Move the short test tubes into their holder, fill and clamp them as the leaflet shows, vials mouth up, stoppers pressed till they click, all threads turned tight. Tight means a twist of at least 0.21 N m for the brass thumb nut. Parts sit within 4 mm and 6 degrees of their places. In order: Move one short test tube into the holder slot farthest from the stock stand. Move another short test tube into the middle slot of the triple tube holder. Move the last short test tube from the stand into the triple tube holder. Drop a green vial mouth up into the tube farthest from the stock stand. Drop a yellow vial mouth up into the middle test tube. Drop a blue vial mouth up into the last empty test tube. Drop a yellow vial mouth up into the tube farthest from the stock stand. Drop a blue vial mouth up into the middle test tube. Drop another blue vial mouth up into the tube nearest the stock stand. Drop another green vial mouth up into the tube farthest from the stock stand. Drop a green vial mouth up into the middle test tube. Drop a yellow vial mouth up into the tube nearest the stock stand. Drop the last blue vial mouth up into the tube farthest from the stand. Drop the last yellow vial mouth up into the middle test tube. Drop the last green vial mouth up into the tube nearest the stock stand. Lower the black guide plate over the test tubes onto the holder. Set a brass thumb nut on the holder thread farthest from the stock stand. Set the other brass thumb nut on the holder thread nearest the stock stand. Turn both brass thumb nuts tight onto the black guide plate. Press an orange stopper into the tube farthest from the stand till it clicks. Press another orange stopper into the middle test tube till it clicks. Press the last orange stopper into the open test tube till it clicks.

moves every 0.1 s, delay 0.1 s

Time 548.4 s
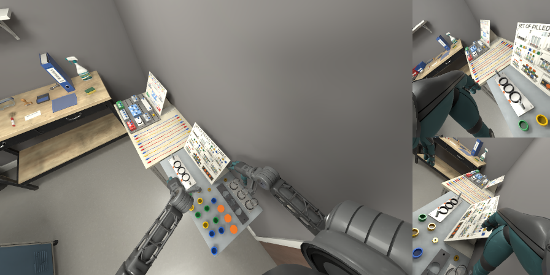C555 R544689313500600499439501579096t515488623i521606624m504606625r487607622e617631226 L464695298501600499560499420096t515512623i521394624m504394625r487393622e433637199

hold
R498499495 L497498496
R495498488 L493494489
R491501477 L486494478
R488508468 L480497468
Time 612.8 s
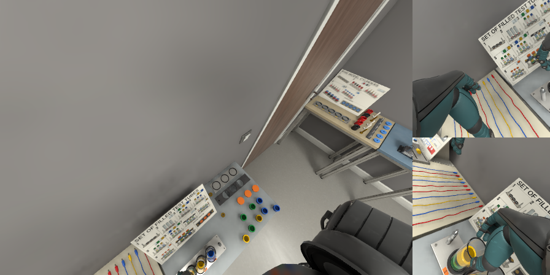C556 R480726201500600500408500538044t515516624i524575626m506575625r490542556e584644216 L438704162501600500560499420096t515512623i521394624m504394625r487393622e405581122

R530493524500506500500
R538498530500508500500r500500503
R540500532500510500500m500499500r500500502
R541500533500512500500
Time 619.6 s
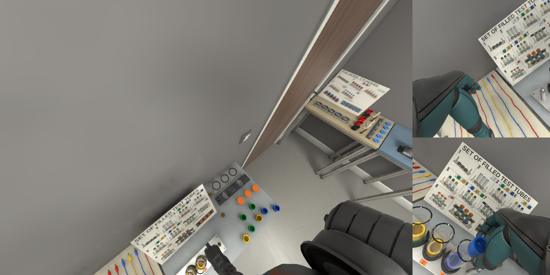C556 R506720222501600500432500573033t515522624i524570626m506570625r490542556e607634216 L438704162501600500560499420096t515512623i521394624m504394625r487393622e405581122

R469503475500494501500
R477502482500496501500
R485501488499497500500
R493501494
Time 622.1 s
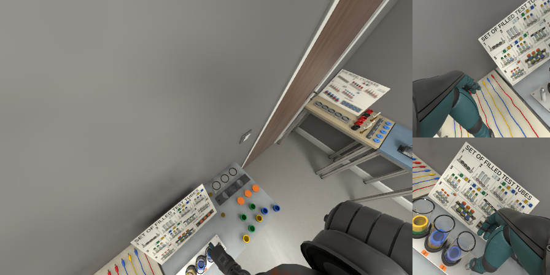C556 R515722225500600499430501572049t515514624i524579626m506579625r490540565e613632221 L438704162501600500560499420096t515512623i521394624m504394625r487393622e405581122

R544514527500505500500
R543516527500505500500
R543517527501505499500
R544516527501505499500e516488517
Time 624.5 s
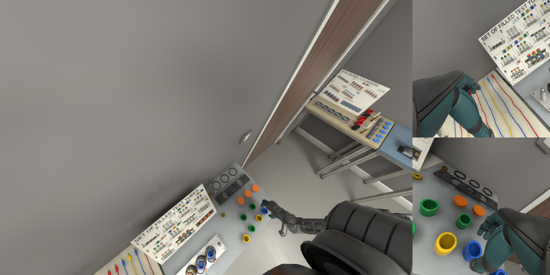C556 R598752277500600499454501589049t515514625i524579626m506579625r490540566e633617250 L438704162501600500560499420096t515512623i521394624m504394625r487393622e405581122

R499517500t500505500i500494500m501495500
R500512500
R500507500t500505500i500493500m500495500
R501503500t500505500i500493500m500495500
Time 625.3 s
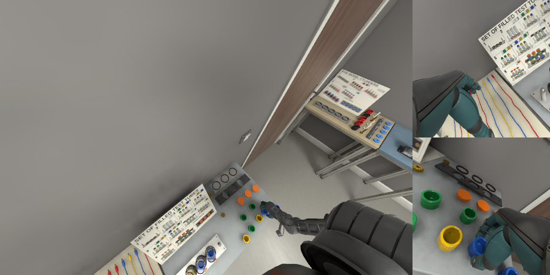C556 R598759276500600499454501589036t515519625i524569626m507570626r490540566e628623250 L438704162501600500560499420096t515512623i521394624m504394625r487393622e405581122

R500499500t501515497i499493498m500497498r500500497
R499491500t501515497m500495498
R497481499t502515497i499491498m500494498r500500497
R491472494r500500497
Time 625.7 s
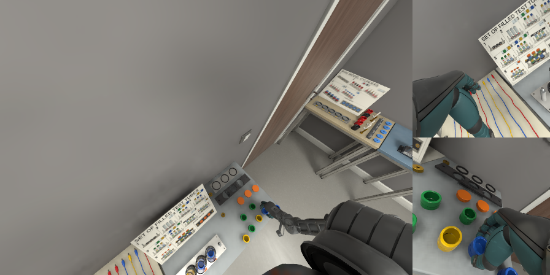C556 R597757276500600499454501589033t515521624i524569626m507571625r490540563e629622250 L438704162501600500560499420096t515512623i521394624m504394625r487393622e405581122

R480469488500499500500
R468473481r500500497
R460479476501498500500
R456483473r500501497
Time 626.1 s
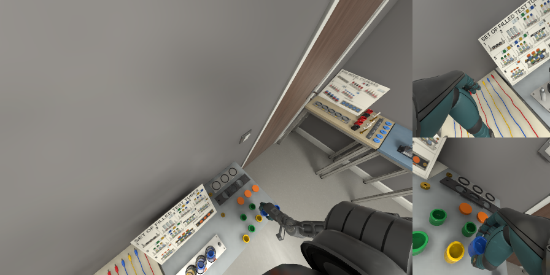C556 R590745272501600499453501588033t515521624i524569626m507570625r490540560e635614246 L438704162501600500560499420096t515512623i521394624m504394625r487393622e405581122

R456484474500498500500
R456484474500497500500e495506489
R456485474500497500500r500501499
R455485474500497501500
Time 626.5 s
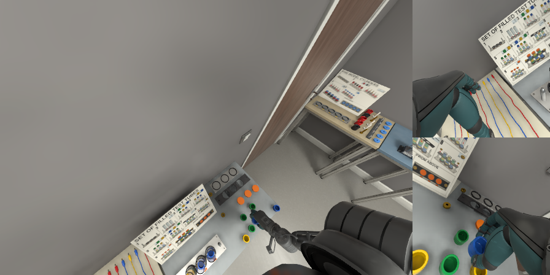C556 R571738260501600500450501587033t515521624i524569626m507570625r490541557e634615239 L438704162501600500560499420096t515512623i521394624m504394625r487393622e405581122

R455484474500497501500
R456484474500497500500m499494499r499501499
R456485474500497500500e486513486
R456485474500497500500
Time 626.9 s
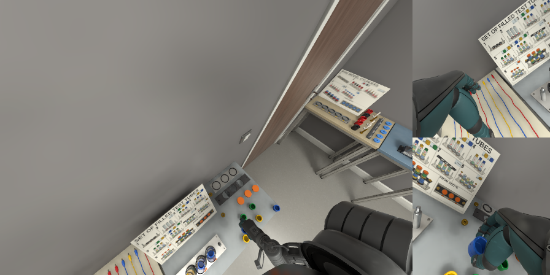C556 R552731249501600500447500585033t515521624i524569626m507570625r490542556e630620232 L438704162501600500560499420096t515512623i521394624m504394625r487393622e405581122

R456484475500497501500
R456484473499497501500
R455485474500497500500
R455487474500497500500
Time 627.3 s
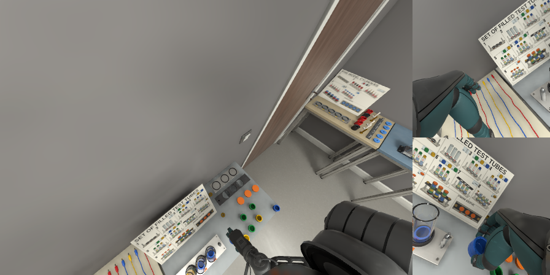C556 R533725238500600500443500582033t515521624i524569626m506570625r489543556e622626225 L438704162501600500560499420096t515512623i521394624m504394625r487393622e405581122

R456490474
R460494477500498500500e471515485
R465499479e473514490
R474502485e479513499
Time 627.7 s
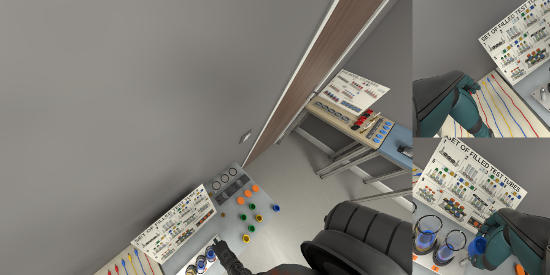C556 R514721227500600500440500580033t515521624i524569626m506570625r489543556e610632216 L438704162501600500560499420096t515512623i521394624m504394625r487393622e405581122

R483503490499499501500e486512506
R492502495e493507507
Re498503503
R500500499500500500500
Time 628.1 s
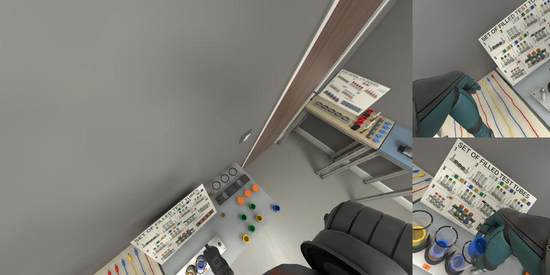C556 R506721222500600500439500579033t515521624i524569626m506570625r489543556e604636217 L438704162501600500560499420096t515512623i521394624m504394625r487393622e405581122

R500500501
hold
hold
R500505500
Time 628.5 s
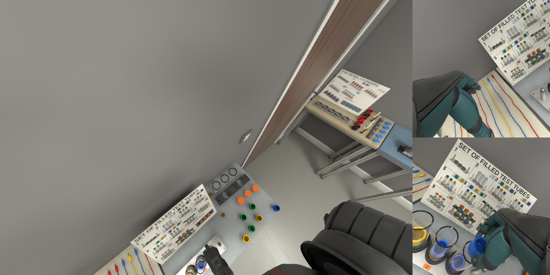C556 R506721222500600500439500579033t515521624i524569626m506570625r489543556e604636217 L438704162501600500560499420096t515512623i521394624m504394625r487393622e405581122

R500510500
R499511500
R500510500t500510498i499493498m500496498
R500507500t500504500i500498500m500498500
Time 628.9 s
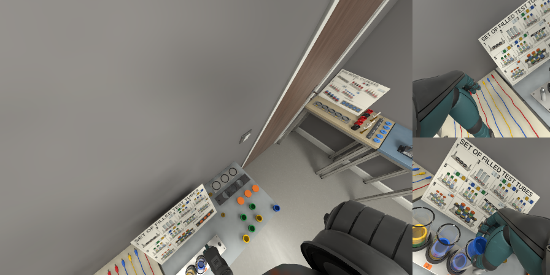C556 R506725222500600500439500579033t515521624i524569626m506570625r489543556e603637217 L438704162501600500560499420096t515512623i521394624m504394625r487393622e405581122

R500505500t500499500i500501500m500501500
Rt500497500i500504500m500503500
R501500500t500496500i500505500m500506500
R503493502t500493499i500510499m500509500r500498504
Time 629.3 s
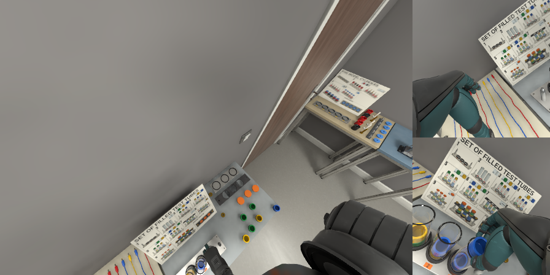C556 R506727222500600500439500579038t515518625i524571626m506572625r489543556e602638217 L438704162501600500560499420096t515512623i521394624m504394625r487393622e405581122

R508487506t500496500i500507500m500508500r500499505
R518490515t500499500m500503500r500500506
R528498523r501499506
R534507528i499500500
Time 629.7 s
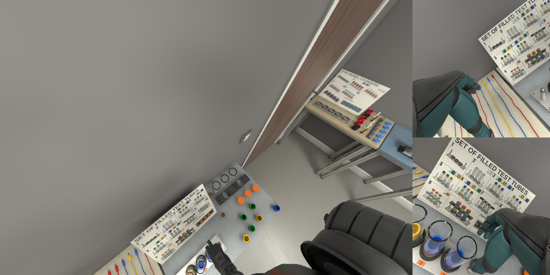C556 R511723227500600499439500579051t515514624i524579626m506580625r489542562e607636219 L438704162501600500560499420096t515512623i521394624m504394625r487393622e405581122

R536514529r501499503e524491526
R537519530
R537522530r500500501
R536523528
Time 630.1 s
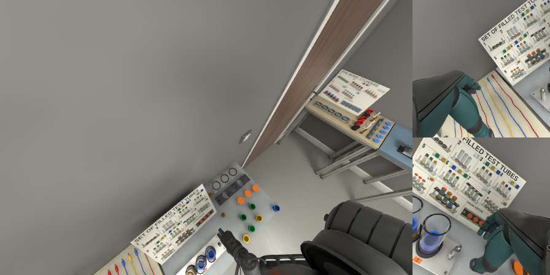C556 R527730239500600500439500579050t515515624i523579626m506579625r490541565e617632229 L438704162501600500560499420096t515512623i521394624m504394625r487393622e405581122

R536522529
R536522530
R536523529e509495520
R535523528e507496519
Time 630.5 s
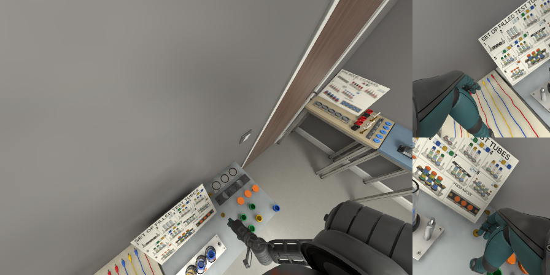C556 R542739252500600499439500579050t515515624i523579626m506579625r490541566e623629237 L438704162501600500560499420096t515512623i521394624m504394625r487393622e405581122

R535521529e505497516
R532519525500500499500e503497512
R526516522e501499510
R519512516
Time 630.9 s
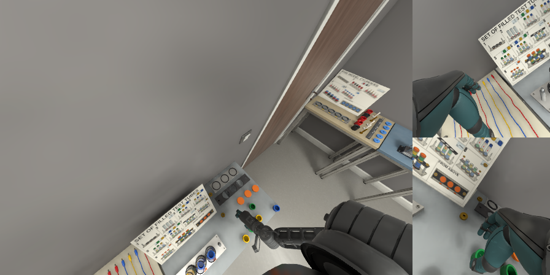C556 R556748263501600499439501579050t515515624i523579626m506579625r490541566e625627244 L438704162501600500560499420096t515512623i521394624m504394625r487393622e405581122

R513508510
R507504504
hold
R500501500
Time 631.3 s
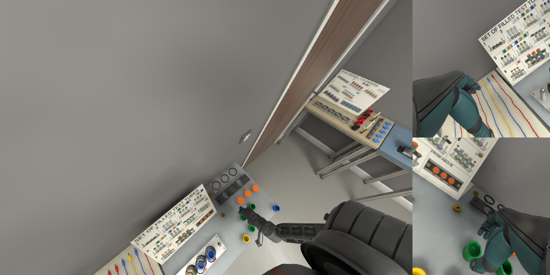C556 R561751267501600499439501579050t515515624i523579626m506579625r490541566e625627246 L438704162501600500560499420096t515512623i521394624m504394625r487393622e405581122

hold
hold
R500505500
R500511500
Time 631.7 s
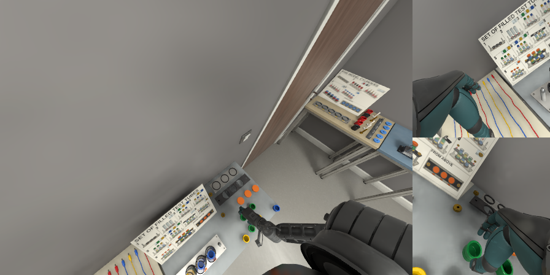C556 R561752267501600500439501579050t515515624i523579626m506579625r490541566e625627246 L438704162501600500560499420096t515512623i521394624m504394625r487393622e405581122

R499515500
R500516500t500505500i500495500m500495500
R500512500
R500507500t500505500i500494500m500495500
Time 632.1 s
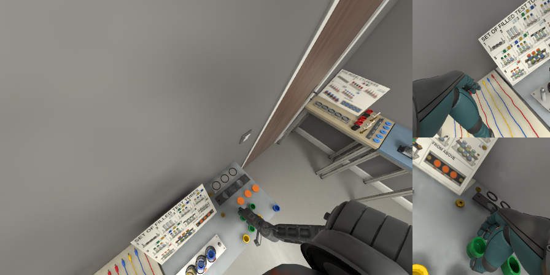C556 R561758267501600500439501579045t515517624i523577626m506577625r490541566e621631245 L438704162501600500560499420096t515512623i521394624m504394625r487393622e405581122

R500503500t500504500i500493500m500495500
Rt500504500i500494500m500495500
Rt500504500i500493500m500495500
Rt500502499i500497499m500499499
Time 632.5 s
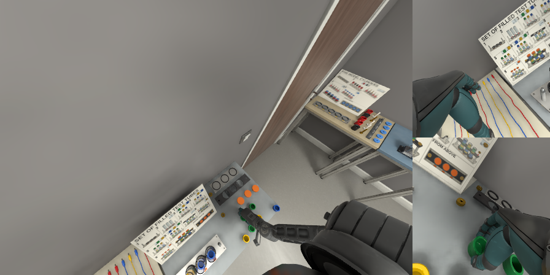C556 R561759267501600500439501579036t515520625i524570626m506571625r490541566e620632245 L438704162501600500560499420096t515512623i521394624m504394625r487393622e405581122

Rt501508499i500496499m500498499r500500499
R500499500t501513497i499495498m500496498r500500497
R499491499t501515497i499493498
R496482496i499492498m500494498r500500497
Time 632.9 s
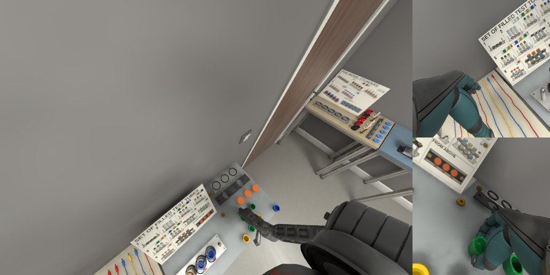C556 R561759267501600500439501579034t515521624i524570626m506571625r490541564e620632245 L438704162501600500560499420096t515512623i521394624m504394625r487393622e405581122

R487475488500499500500r500500497
R476471481500497500500
R468470475500495500500m500494499r500500497e507494498
R466470473500495500500e503497498
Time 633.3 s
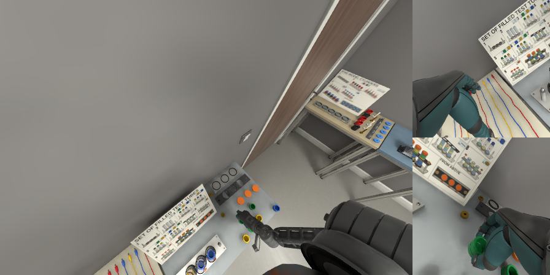C556 R554747261501600500437501578033t515522624i524570625m506571625r490541561e624628243 L438704162501600500560499420096t515512623i521394624m504394625r487393622e405581122

R464470472500494500500r500501497e500499496
R464470471500493501500e498501494
R464470471500493501500e497503493
R464470471500493500500t502513497r499501498e495505493
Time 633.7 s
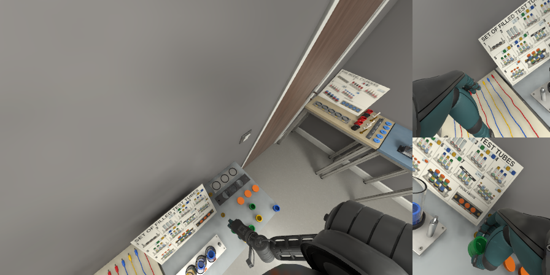C556 R539735249500600500430501571033t515522624i524570625m506571625r490542557e625627242 L438704162501600500560499420096t515512623i521394624m504394625r487393622e405581122

R464470471500492500500
R464471472500492500500
R464472471500492500500
R463474470499492500500
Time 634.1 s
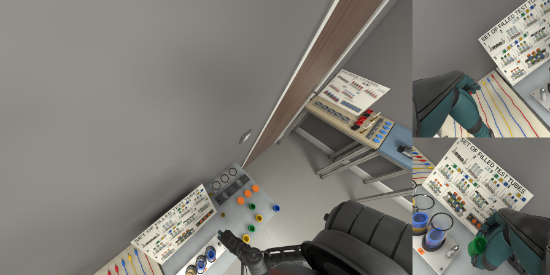C556 R523722236501600500422501563033t515522624i524570625m506570625r489542556e622630238 L438704162501600500560499420096t515512623i521394624m504394625r487393622e405581122

R461481468499491501500
R459488467500490501500e473518488
R458495466500491500500e468519487
R458501467500492500500
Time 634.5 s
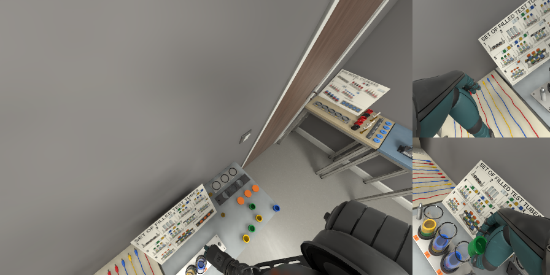C556 R506714223500600500414500552033t515522624i524570625m506570625r489542556e613636232 L438704162501600500560499420096t515512623i521394624m504394625r487393622e405581122

R458507466500492500500
R459511467499492500500
R463512470499494500500
R469512475500496500500
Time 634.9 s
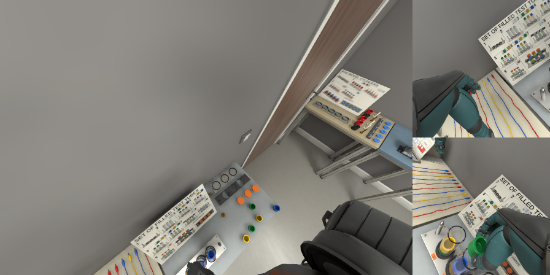C556 R489718209501600500409501542033t515522624i524570625m506570625r489542556e597643225 L438704162501600500560499420096t515512623i521394624m504394625r487393622e405581122

R477509481500497501500
R484506488
R493503495
R498501498
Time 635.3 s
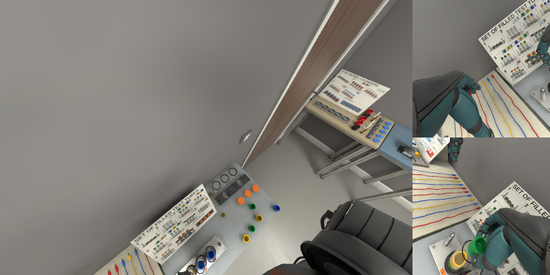C556 R480721201500600500408500539033t515522624i524570625m506570625r489542556e585645220 L438704162501600500560499420096t515512623i521394624m504394625r487393622e405581122

hold
hold
R500506500501499500500
R501511500
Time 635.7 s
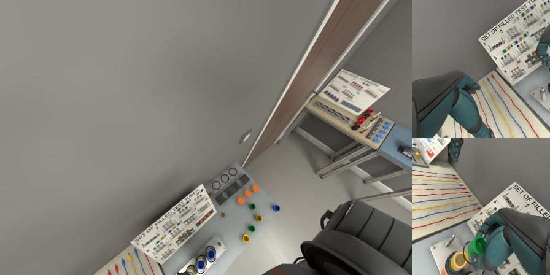C556 R479721201500600500408500539033t515522624i524570625m506570625r489542556e584645220 L438704162501600500560499420096t515512623i521394624m504394625r487393622e405581122

R500511500501500500500
R500509500t501510499i499494499m500495499r500501500
R500506500t500503500i500498500m500498500r500501500
R500505500t500499500i500501500m500501500r500499500
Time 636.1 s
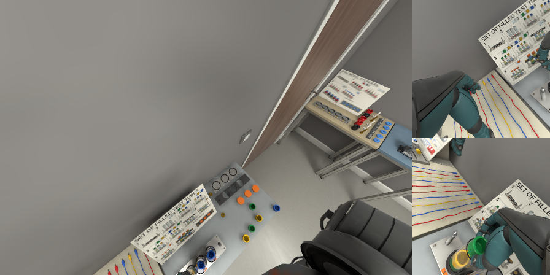C556 R479726201500600502408499538034t515521624i524570626m506570625r489543556e583645220 L438704162501600500560499420096t515512623i521394624m504394625r487393622e405581122

Rt500497500i500503500m500503500r500499500
R501499501t500496500i500505500m500506500e501501504
R505494503t500494500i500508500m500509500r500499504
R510489506500501500500t500496500m500506500r501498507
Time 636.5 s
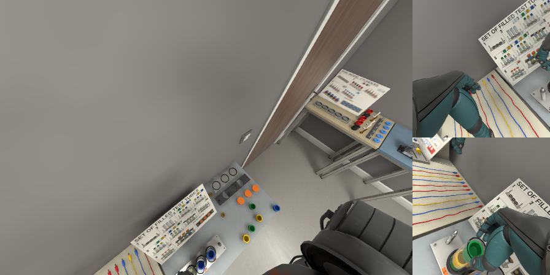C556 R480726201500600502408499538042t515517624i524574626m506575626r489542556e583646221 L438704162501600500560499420096t515512623i521394624m504394625r487393622e405581122

R522490511500502500500t500498500r501499508
R533494517500502500500r500499506
R541497522500503500500
R544499524500504500500t500501500r500500502
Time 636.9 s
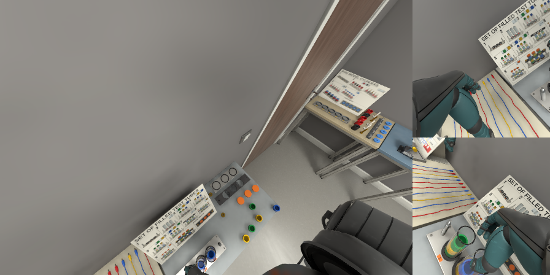C556 R491723207500600501409499541050t515514624i524579626m506579625r490540565e592644223 L438704162501600500560499420096t515512623i521394624m504394625r487393622e405581122

R545500525500505500500e538487519
R545501526500506500500
R545500525500506500500
R545501524500506500500
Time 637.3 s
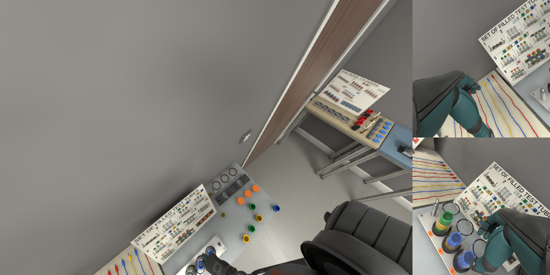C556 R510722218500600501412500548049t515515624i524579626m506579625r490540566e609638231 L438704162501600500560499420096t515512623i521394624m504394625r487393622e405581122

R544506524500506500500
R543513524500505500500
R542518523500505499500e518486517
R541522523500506499500
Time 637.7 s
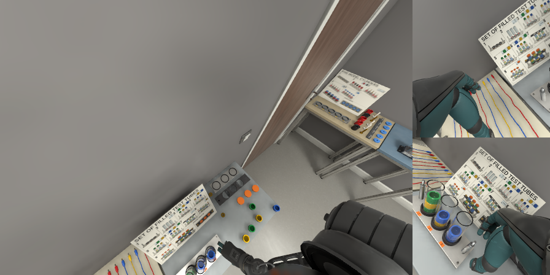C556 R529726228500600500416500555049t515515624i524579626m506579625r490540566e622630237 L438704162501600500560499420096t515512623i521394624m504394625r487393622e405581122

R540524523500506500500
R540524522500505500500
R540524522500504500500
R540523522500505500500
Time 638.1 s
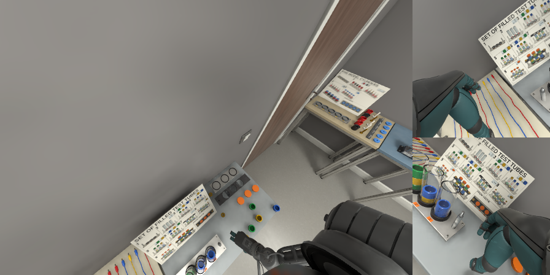C556 R546736238500600500421500561049t515515624i524579626m506579625r490540566e627625242 L438704162501600500560499420096t515512623i521394624m504394625r487393622e405581122

R541523522500504500500e505495512
R540523522500504500500e503497513
R535521520500503500500
R529518516500503499500
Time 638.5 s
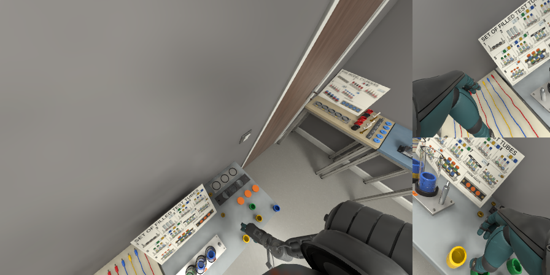C556 R563746247500600500425500566049t515515624i524579626m506579625r490540566e629623247 L438704162501600500560499420096t515512623i521394624m504394625r487393622e405581122

R522513512
R515508508500501500500
R508504504
hold
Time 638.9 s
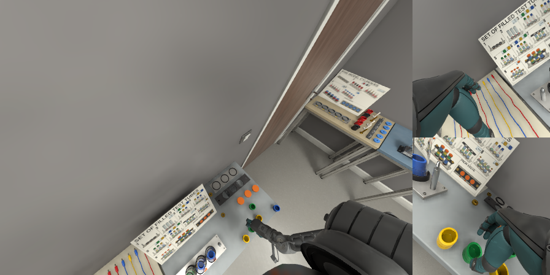C556 R572751252500600500426501568049t515515624i524579626m506579625r490540566e629623250 L438704162501600500560499420096t515512623i521394624m504394625r487393622e405581122

hold
hold
R499505499
R499511499
R499516500
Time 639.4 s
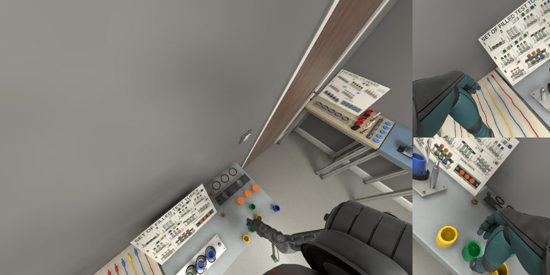C556 R572752252501600500426501568049t515515624i524579626m506579625r490540566e629623250 L438704162501600500560499420096t515512623i521394624m504394625r487393622e405581122

R500516501t500505500i499494500m500495500
R500512500
R501507499t500505500i500494500m500495500
R501503500t500504500i500494500m500495500
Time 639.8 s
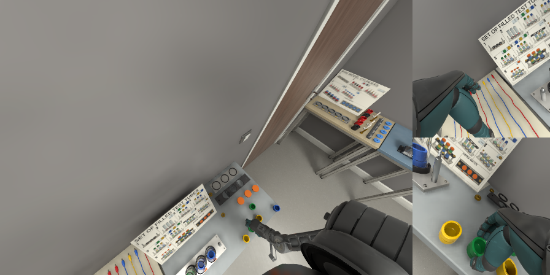C556 R572758252500600500426501567042t515518625i524575626m506576625r490540566e624628249 L438704162501600500560499420096t515512623i521394624m504394625r487393622e405581122

Rt500504500i500494500m500495500
Rt500499500i500496500m500495500
Rt500503499m500499499
Rt501509499i499496499m500498499r500500499
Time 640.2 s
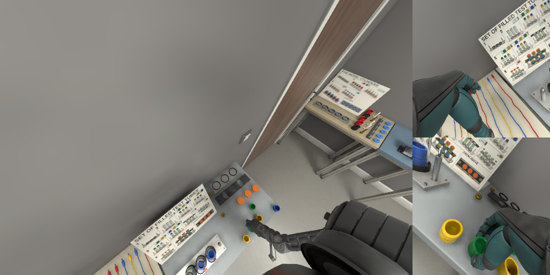C556 R572759252500600500426501568036t515520625i524570626m506571626r490540566e624628249 L438704162501600500560499420096t515512623i521394624m504394625r487393622e405581122

R500499500t501515497i499495498m500497498r500500497
R499491500t501515497i499494498m500495498
R497482498i499492498m500493498r500500497
R490475494i499491498r500500497
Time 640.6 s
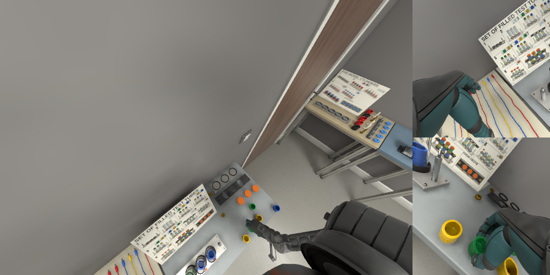C556 R572757252501600500426501567034t515522624i524570625m506571625r490540563e625627249 L438704162501600500560499420096t515512623i521394624m504394625r487393622e405581122

R480471490
R469470485r500500497
R463472481
R459475479r500501497
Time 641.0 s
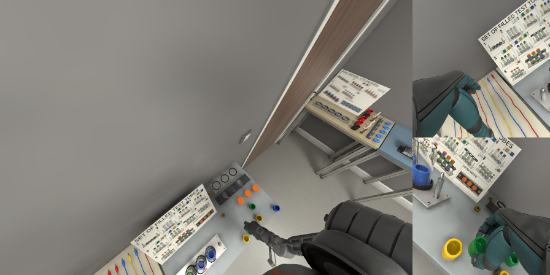C556 R564745248501600500426501568033t515522624i524569625m506571625r490540560e630622247 L438704162501600500560499420096t515512623i521394624m504394625r487393622e405581122

R458476479e494506488
R459477480e492508489
R459477480r500501498
R459476478
